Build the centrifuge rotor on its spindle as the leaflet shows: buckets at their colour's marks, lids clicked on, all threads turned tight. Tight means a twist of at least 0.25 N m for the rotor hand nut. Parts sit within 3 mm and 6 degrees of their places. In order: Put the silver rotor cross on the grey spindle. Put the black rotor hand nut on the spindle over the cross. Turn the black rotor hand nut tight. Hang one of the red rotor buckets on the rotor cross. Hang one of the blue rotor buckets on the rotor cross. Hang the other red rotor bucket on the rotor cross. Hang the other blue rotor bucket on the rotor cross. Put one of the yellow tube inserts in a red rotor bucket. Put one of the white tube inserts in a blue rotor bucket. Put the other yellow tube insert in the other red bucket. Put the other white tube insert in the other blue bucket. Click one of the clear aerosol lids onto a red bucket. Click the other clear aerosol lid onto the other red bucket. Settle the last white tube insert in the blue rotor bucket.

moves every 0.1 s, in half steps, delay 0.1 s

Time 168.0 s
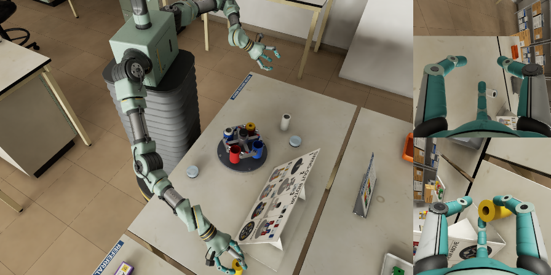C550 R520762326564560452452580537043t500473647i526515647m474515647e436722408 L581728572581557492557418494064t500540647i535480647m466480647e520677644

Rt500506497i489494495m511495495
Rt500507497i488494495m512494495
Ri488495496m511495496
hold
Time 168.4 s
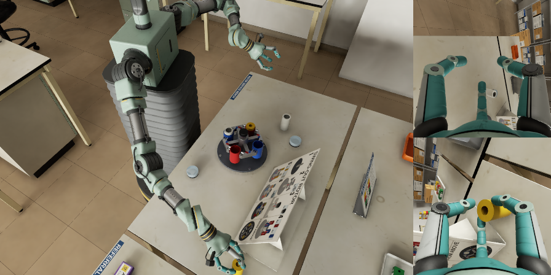C550 R520762326564560452452580537036t500479644i526512645m475512645e436722408 L581728572581557492557418494064t500540647i535480647m466480647e520677644

hold
hold
hold
R498480502
R498462502
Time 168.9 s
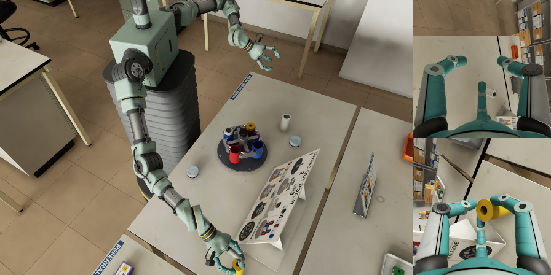C550 R520761326564560452452580537034t500480643i525511645m474511645e436721408 L581728572581558492557418494064t500540647i535480647m466480647e520677644

R498424502500494500500
R498394504500488500500
R492372517500480502500
R488370537500474500500e455456465
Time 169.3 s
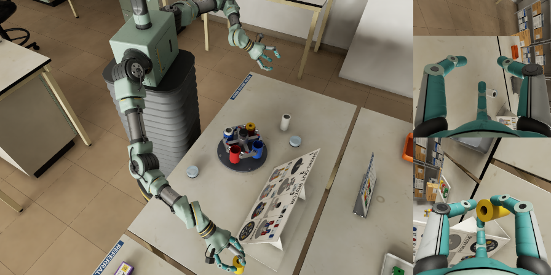C550 R520749326565560454451580535034t500480643i525511645m474511645e433718405 L581728572581557492557418494064t500540647i535480647m466480647e520677644

R479392570500470500500e436474476
R474420604500466500500
R469448626502462502500
R466466637502460502500
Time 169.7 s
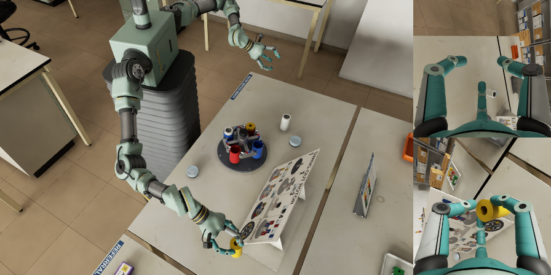C550 R516732341573560467445580524034t500480643i525511645m474511645e418713401 L581728572581557492557418494064t500540647i535480647m466480647e520677644

R466480641502458500500
R466488643502456500500e427506511
R468494644500454500500e436508514
R470496642500452500500e446506513
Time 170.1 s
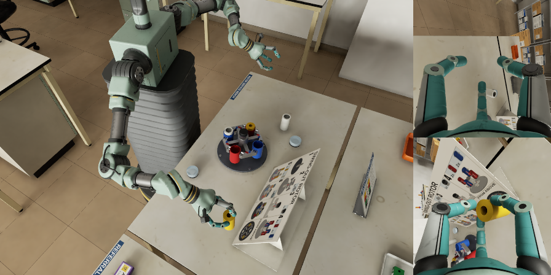C550 R512730362577561483440579513034t500480643i525511645m474511645e407713401 L581728572581557492557418494064t500540647i535480647m466480647e520677644

R474496642500452500500e457506512
R480496643502452500500e469504509
R488498643502452502500e481504506
R496498644500454502500
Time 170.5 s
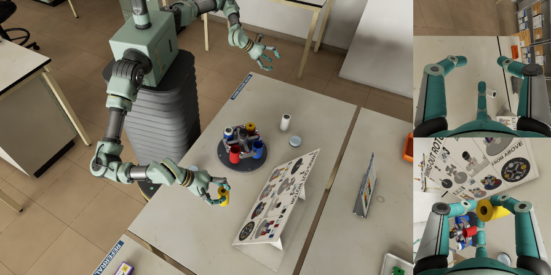C550 R508730386579561504439579496034t500480643i525511645m474511645e398714404 L581728572581557492557418494064t500540647i535480647m466480647e520677644

R504498645500454500500
R512496644500456500500
R524496641502458500500
R535496638500460500500e565510494
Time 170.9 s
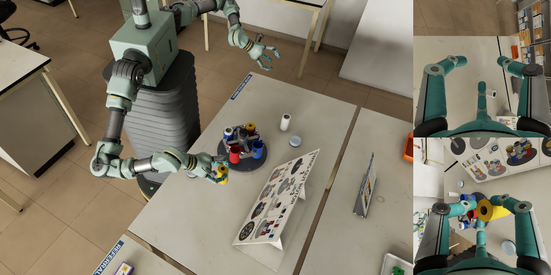C550 R510730410575562524441578480034t500480643i525511645m474511645e398715404 L581728572581557492557418494064t500540647i535480647m466480647e520677644

R545496635500462500500e582520500
R551496634500464500500e596526506
R553496632500468500500e603530512
R550498626500474500500
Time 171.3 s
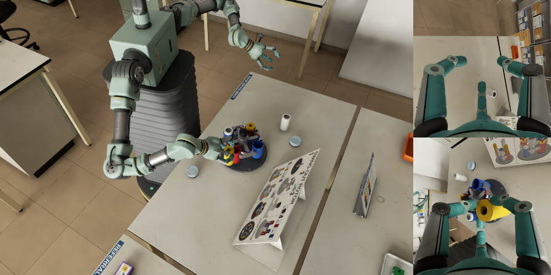C550 R517730433567562539446578468034t500480643i525511645m474511645e410717403 L581728572581557492557418494064t500540647i535480647m466480647e520677644

R542504605500480500500
R530512577500486500500
R516516546
R506518521500496500500
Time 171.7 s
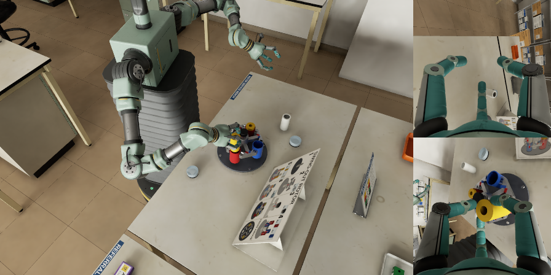C550 R525731449562563547450578462034t500480643i525511645m474511645e424722406 L581728572581558492557418494064t500540647i535480647m466480647e520677644

R499512506
hold
hold
hold
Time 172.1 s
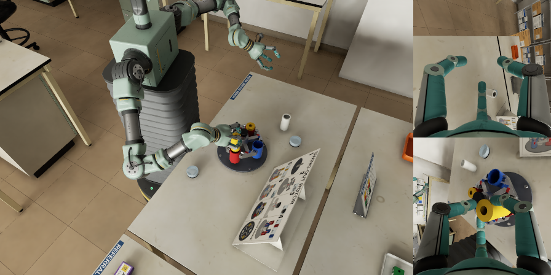C550 R525734451562563547450578462034t500480643i525511645m474511645e425723408 L581728572581557492557418494064t500540647i535480647m466480647e520677644

hold
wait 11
R498500502
R498504502
R498508502
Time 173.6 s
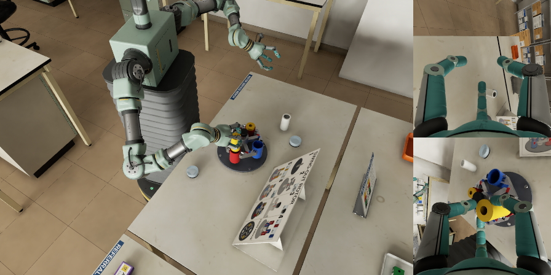C550 R525734451562563547450578462034t500480643i525511645m474511645e425723408 L581728572581557492557418494064t500540647i535480647m466480647e520677644

R498510500500500498500
R498510500
R498510500
R498510500
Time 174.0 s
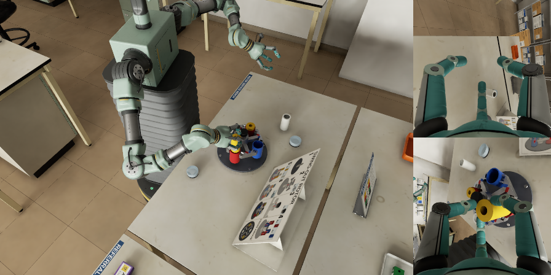C550 R525736451562562547451578462034t500480643i525511645m474511645e424724408 L581728572581558492557418494064t500540647i535480647m466480647e520677644

R498512500
hold
R498504500
hold
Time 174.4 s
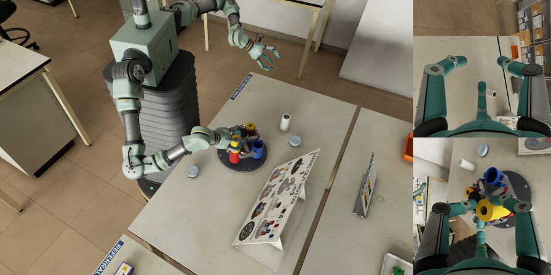C550 R525738451562562547451578462034t500480643i525511645m474511645e424725409 L581728572581558492557418494064t500540647i535480647m466480647e520677644

hold
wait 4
R498504502
R498512500
R498526500
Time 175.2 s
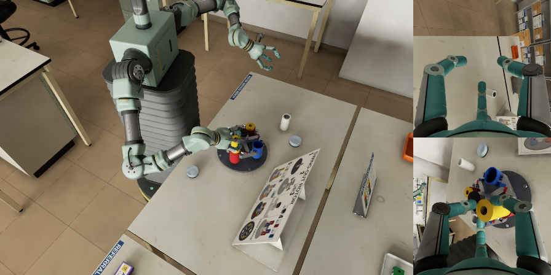C550 R525739451562562547451578462034t500480643i525511645m474511645e424725409 L581728572581557492557418494064t500540647i535480647m466480647e520677644

R498534500
R498540500
R498542500
R498542500
